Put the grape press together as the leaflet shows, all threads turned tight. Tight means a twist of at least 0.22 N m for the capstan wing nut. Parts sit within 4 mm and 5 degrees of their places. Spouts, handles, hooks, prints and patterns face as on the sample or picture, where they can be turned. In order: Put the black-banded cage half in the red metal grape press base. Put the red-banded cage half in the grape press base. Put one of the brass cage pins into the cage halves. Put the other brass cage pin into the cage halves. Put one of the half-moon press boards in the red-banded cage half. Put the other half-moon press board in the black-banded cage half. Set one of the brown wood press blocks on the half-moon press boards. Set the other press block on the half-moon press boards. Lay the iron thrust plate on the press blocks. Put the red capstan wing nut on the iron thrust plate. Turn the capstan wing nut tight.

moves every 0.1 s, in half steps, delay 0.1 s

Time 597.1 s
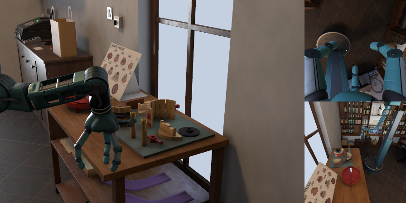C520 R461625464496594465487465407088t500443653i543525653m457525653e396571464

R486508492495490504500t500508500i489494500m511494500
R495504498t500509500i489494500m511494500
Rt500512500i495497500m505497500
Rt500512500i495497500m505497500
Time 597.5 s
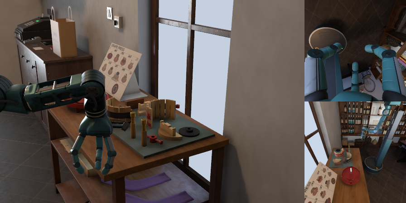C520 R458627462496593462495462408062t500453653i531518653m469518653e394572464

Rt500513500
Rt500504499i492495498m508495498
Rt500501500i499499500m501499500
Rt500504499i496498499m504498499 B500500502
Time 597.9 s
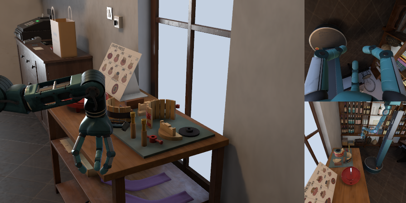C520 R458627462496593462495462408045t500465652i525514652m475514652e394572464

Rt500504500i502501500m498501500 B500500507
Ri502501500m498501500 B500500514
B500500522
B500500529
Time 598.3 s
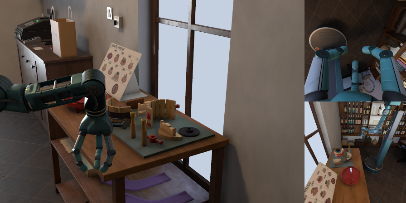C520 R458627465497593462497462407044t500469652i526515652m474515652e394572465

B499500535
B499500541
B499500547
B500500552
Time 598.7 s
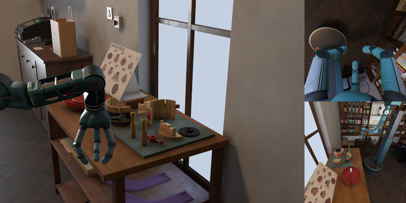C520 R457627477501593462508462408045t500469652i527516652m473516652e393572469

R501500502 B500500558
B499500563
B499500567
R498500501500498500500 B499500571
